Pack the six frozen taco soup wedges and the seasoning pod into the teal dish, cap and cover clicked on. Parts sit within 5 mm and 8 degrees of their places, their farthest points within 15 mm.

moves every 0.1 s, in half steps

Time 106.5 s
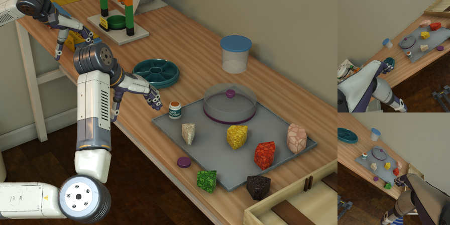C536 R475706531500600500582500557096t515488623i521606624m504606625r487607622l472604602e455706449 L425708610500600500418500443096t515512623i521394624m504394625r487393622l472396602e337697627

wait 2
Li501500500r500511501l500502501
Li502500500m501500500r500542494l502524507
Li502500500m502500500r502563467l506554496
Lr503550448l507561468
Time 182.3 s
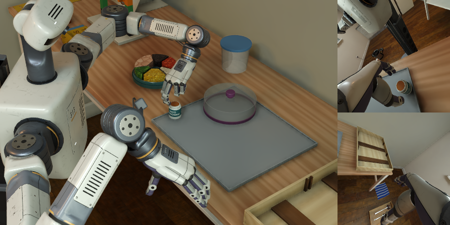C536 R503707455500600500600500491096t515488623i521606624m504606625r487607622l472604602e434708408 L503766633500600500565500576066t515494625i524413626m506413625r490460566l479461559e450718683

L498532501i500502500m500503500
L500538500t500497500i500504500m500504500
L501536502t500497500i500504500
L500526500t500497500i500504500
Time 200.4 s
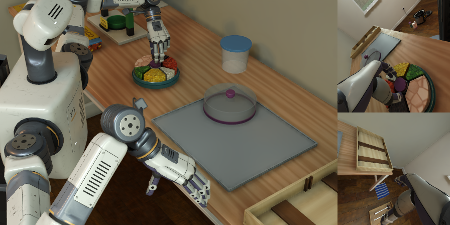C536 R503707455500600500600500491096t515488623i521606624m504606625r487607622l472604602e434708408 L485766704500600500466500594049t515485625i524421626m506421626r490460566l478461560e414703686

Lt530482498i501481498m500489501r500501505l500500501
Lt550460486i502458490m500465500r498491535l500500516
Lt547441468i502446476m499443489r494449554l493478540
Lt518434456i501459475m498443477r493405531l481435535
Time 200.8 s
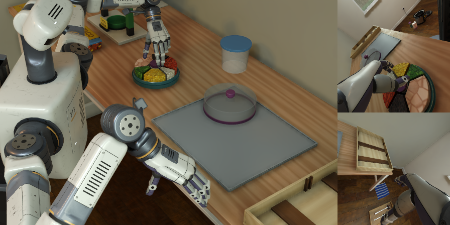C536 R503707455500600500600500491096t515488623i521606624m504606625r487607622l472604602e434708408 L485767704500600500466500594052t565449612i526379616m506385626r488450604l479459580e414703686

Lt489446461m498463477r495412500l482423511
Lt486470478i500492492l487442486
Lt493491493i499501501m499497497l497477486
Lt499508506i494520517m499521515r500506504
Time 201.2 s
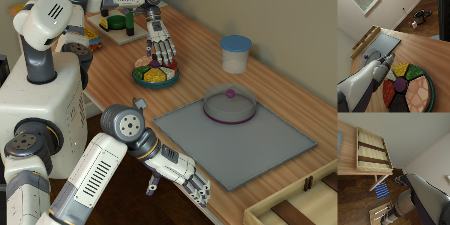C536 R503707455500600500600500491096t515488623i521606624m504606625r487607622l472604602e434708408 L485766704500600500466500594029t559397574i526358599m504348604r483362605l459381589e414703686

Lt494522514i491553529m499568520r502543516l502519512
Lt482535513i493581522m501598488r505585497l511561511
Lt470543502i497567509m502578458r506583460l517577481
Lt472536493i500540498m502538453r505549451l513554460
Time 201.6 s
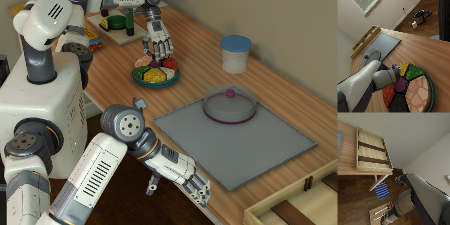C536 R503707455500600500600500491096t515488623i521606624m504606625r487607622l472604602e434708408 L485767704500600500466500594000t542431588i517435628m505448600r488447602l469442598e414703686

Lt481523494i500512498m501509475l509519464
Lt492509497i500503499l503502484
Lt497502498r500500494l501501494
L500506500t497503498i500505499m500500499r500500495
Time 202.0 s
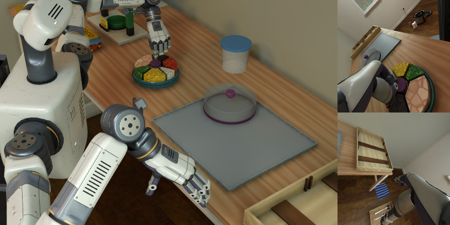C536 R503707455500600500600500491096t515488623i521606624m504606625r487607622l472604602e434708408 L485766704500600500466500594000t523453582i517448626m506457575r490460570l477461561e414703686

L499516498
L499522498i501504499
L500524500i500501500
L500524500
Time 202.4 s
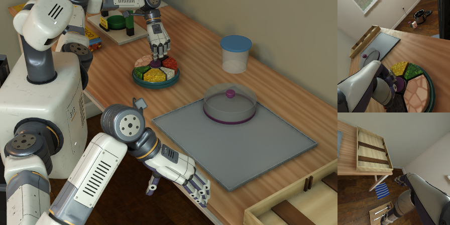C536 R503707455500600500600500491096t515488623i521606624m504606625r487607622l472604602e434708408 L485770704500600500466500594000t521456580i517452625m506457574r490460566l477462560e414703686

L500528500
L500534500
L501540504
L499546508
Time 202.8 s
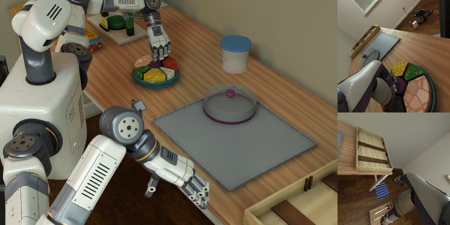C536 R503707454500600501600500491096t515488623i521606624m504606625r487607622l472604602e434707407 L485771702501600500466501594000t521457580i518458622m506457574r490460566l477462560e415704686

L495548511t500499500i499494502
L495548513i498490504
Li498490504
Li498490504
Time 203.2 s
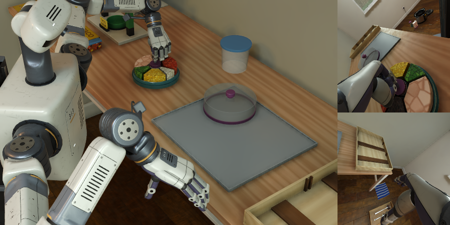C536 R503707453500600501600500491096t515488623i521606624m504606625r487607622l472604602e434708407 L486771702501600500466500594000t521456580i519461621m506457574r490460566l477462560e415704686

Li498490504
Li498488504
Li498487505
L493540515i497485505
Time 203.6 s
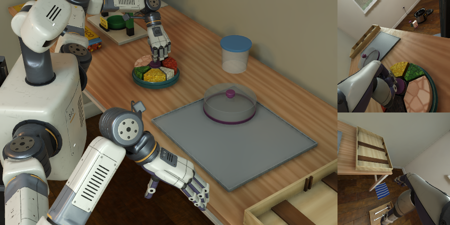C536 R503707453500600501600500491096t515488623i521606624m504606625r487607622l472604602e434708407 L485771702501600500465500594000t521457581i518459622m506457574r490460566l477462560e415704686

L495534513i497485505
L497520512i497484505
L497506510i497483505
L497494507i497482505
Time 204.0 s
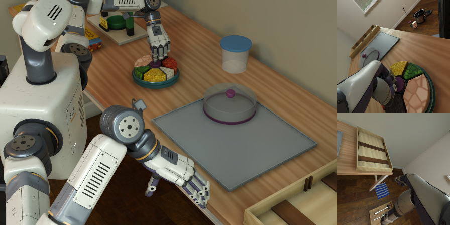C536 R503707455500600500600500491096t515488623i521606624m504606625r487607622l472604602e434708408 L484771704500600500466500594000t521456580i517452624m506457574r490460566l477462560e415704686

L500484503
L500478500i498487503
L502476499i500502500
L500484500i502510498
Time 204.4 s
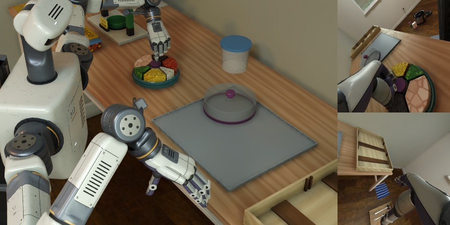C536 R503706455500600500600500491096t515488623i521606624m504606625r487607622l472604602e435708408 L485767704500600500466500594000t521456580i515442627m506457574r490460566l477462560e414703686

Li502512497
Li501507498
Li500504499
L500500500
Lt500500502i500498501
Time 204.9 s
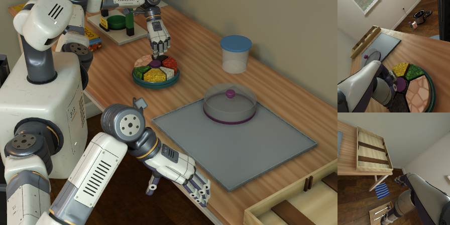C536 R503706455500600500600500491096t515488623i521606624m504606625r487607622l472604602e434708408 L485767704500600500466500594000t521456580i517452625m506457574r490460566l477462560e414703686

Lt499502518i498483504
Lt497519538i497463503l501500500
Lt495542540i498452499
Lt496552523i500460495l501499500
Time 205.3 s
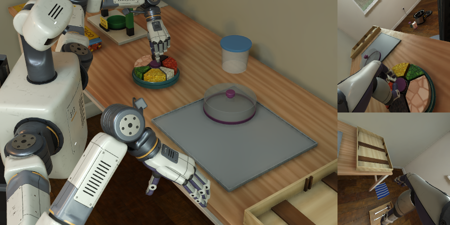C536 R503706455500600500600500491096t515488623i521606624m504606625r487607622l472604602e434708408 L485766704500600500466500594021t518473618i514417628m506457574r490460566l478462560e414703686

Lt498537506
Lt499518499
Lt499507498l501500500
hold
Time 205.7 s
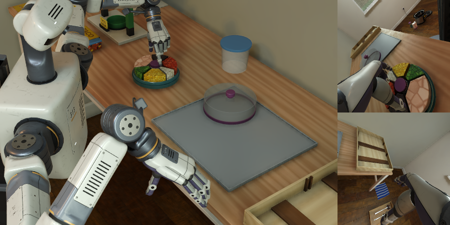C536 R503707455500600500600500491096t515488623i521606624m504606625r487607622l472604602e434708408 L485766704500600500466500594070t515510624i515394623m506457574r490460566l478461560e414703686

L502502499t500488501i500516501
L502502496496500498500t500484500i500519497
L501506494494500499500t500484496i500516494
L500510497t500488489i501512485
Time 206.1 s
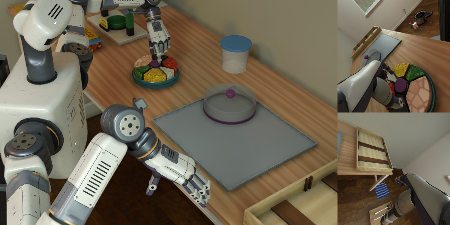C536 R503707455500600500600500491096t515488623i521606624m504606625r487607622l472604602e434708408 L485767703501600499466501594049t515498624i515412622m506457574r490460566l479461560e414703686

L500516500t501489485i500504492
L500518500t500495491i500503493
L500522500t500499498i500501498
L500524500t500496501i501507497m500500498r500500498l500500499
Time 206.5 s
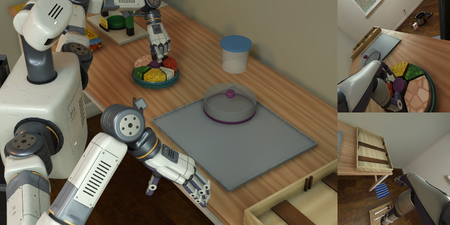C536 R503707455500600500600500491096t515488623i521606624m504606625r487607622l472604602e434708408 L485770703500600498466502594033t515487611i516420610m506457574r490460566l479461560e415704686

L500524500t500499499i500501500m501500500r500500499
L500524500t500494498i500505500m500500498r500500498l500500498
L500522500t500490497i501508498m500500497r500500497l501500497
L500520500t501487497i502511497
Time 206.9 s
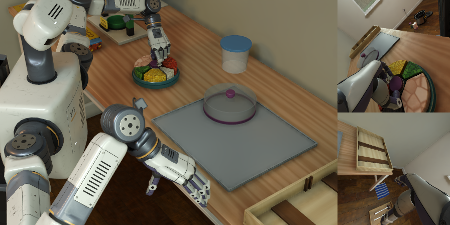C536 R503707455500600500600500491096t515488623i521606624m504606625r487607622l472604602e434708408 L485774703500600498466502594027t516482610i516425610m506456573r490460564l479461558e416704686

L500516500t500504498i499495498m500500502r500500502l500500502
L500514500t500507499i499492500r500500502l500500502
L500514500500500500500t501508499i499491501r500500502
Lt500505500i499496501r500500501l500500501
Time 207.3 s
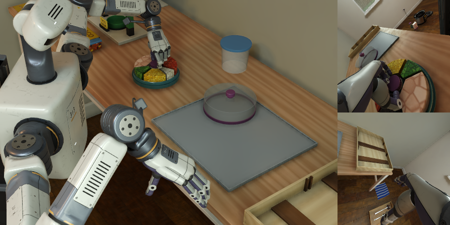C536 R503707455500600500600500491096t515488623i521606624m504606625r487607622l472604602e434708408 L485777703501600498466502594031t516485608i516421608m506456574r490460565l479461559e417705687

Lt500501500i500499500
Li500501500
Lt500499500
hold
L500502500
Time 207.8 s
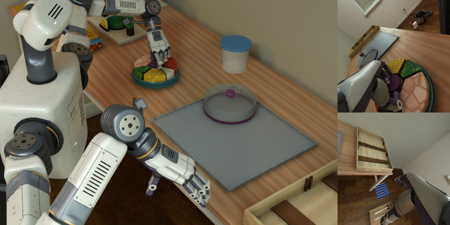C536 R503707455500600500600500491096t515488623i521606624m504606625r487607622l472604602e434708408 L485777703501600498466503594031t515485608i516421608m506456574r490460566l478461559e416705687

hold
L500504500
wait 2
Lt501495499i501505500
hold
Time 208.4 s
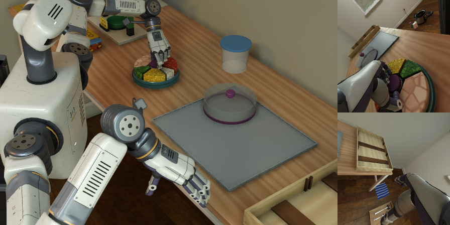C536 R503707455500600500600500491096t515488623i521606624m504606625r487607622l472604602e434708408 L485777703501600498466503594030t516484607i516422608m506456574r490460566l478461559e416705687

hold
Lt501497500i501505500
Lt500499500i500502499
Lt500496499i500504498m500500498r500499498l501500498
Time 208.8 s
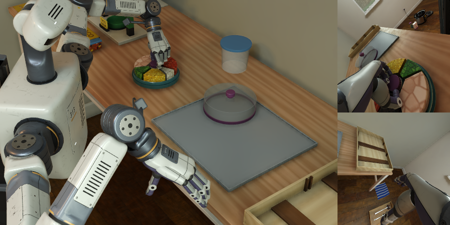C536 R503707455500600500600500491096t515488623i521606624m504606625r487607622l472604602e434708408 L485777703501600498466503594025t516481607i517426608m506456574r490460566l478461559e417705687

Lt500494498i501506497m500500497r500500497
Li501506498m500500497r500500497l501499497
L500498500t501494499m500500497r500500497
L500492500m500500497r500500497l501500498
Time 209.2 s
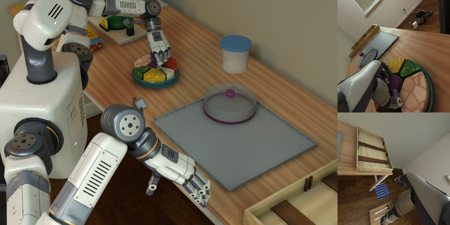C536 R503707455500600500600500491096t515488623i521606624m504606625r487607622l472604602e434708408 L485778703501600498466503594023t516480606i517427607m506456571r490460563l479460557e417705687

L500486500m500500497r500500497l500500498
L500484500t500494499m500500497r500500497l500500498
L500488500
L500492500m500500497r500499497l500499498
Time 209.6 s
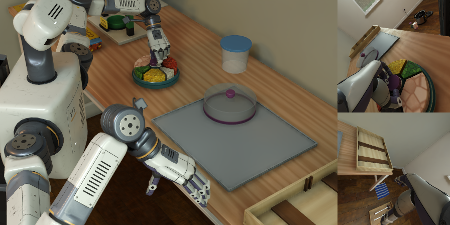C536 R503707455500600500600500491096t515488623i521606624m504606625r487607622l472604602e434708408 L485775703501600498466502594023t516480607i517427607m506456567r490460559l479460554e416704686

hold
hold
Lm500499498r499499499l500499498
hold
L502504499
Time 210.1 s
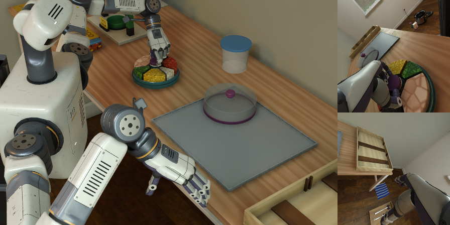C536 R503707455500600500600500491096t515488623i521606624m504606625r487607622l472604602e434708408 L485775703501600498466503594024t516480607i517427607m506455563r490458556l478458551e416704686

L502510499r500498499
L500512500
L500510500
L500506500
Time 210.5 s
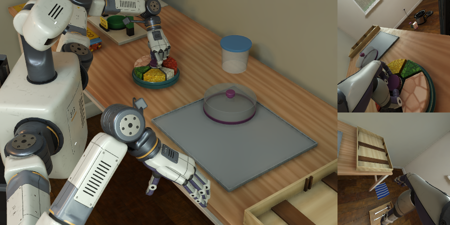C536 R503707455500600500600500491096t515488623i521606624m504606625r487607622l472604602e434708408 L485777703501600498466503594024t516480607i517427607m506455563r490457556l478458551e416705686

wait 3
Lt500496499i500504499
Lt500499500i500501500
Lt500502500i500498500
Lt499504500i500496499
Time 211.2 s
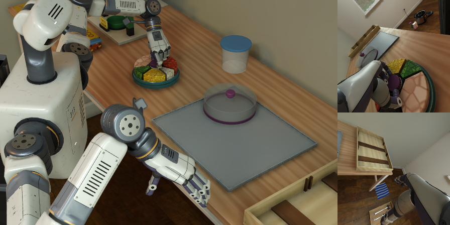C536 R503707455500600500600500491096t515488623i521606624m504606625r487607622l472604602e434708408 L485777703501600498466503594025t516481607i516426607m506455563r490457556l478458551e416705687

Lt499504500i500496500
Li500498500m500500501
Lm500501505r500501502l500501501
Li499500500m500500506r500502506l500502505
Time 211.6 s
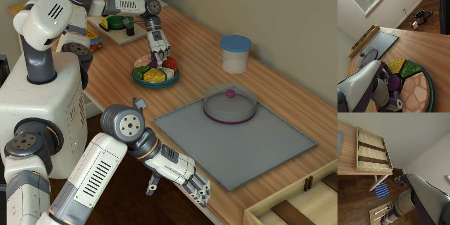C536 R503707455500600500600500491096t515488623i521606624m504606625r487607622l472604602e434708408 L485777703501600498466503594030t516484607i516422607m506456565r490457556l478459551e416705687

L500494500m500500506r500502504l500501504
L500482500m500500506r500501506l501501506
L500470500i500499500m500501505r500501505
L500464500l501501504
